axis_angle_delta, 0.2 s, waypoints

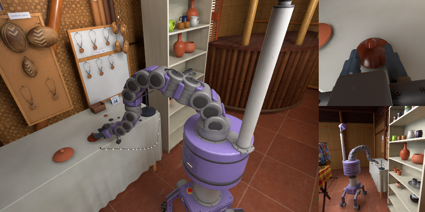R 596 -425 789, 74 -55 -39, -60 -80 0, 44. Base. Camera 506 541 1521, -29 -80 -52, -93 36 -4

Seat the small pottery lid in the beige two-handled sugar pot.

position: 2.0 -1.2 -0.4; rotation: -0.57 -0.82 0.00 2.3
base: 0.0 0.0 0.0
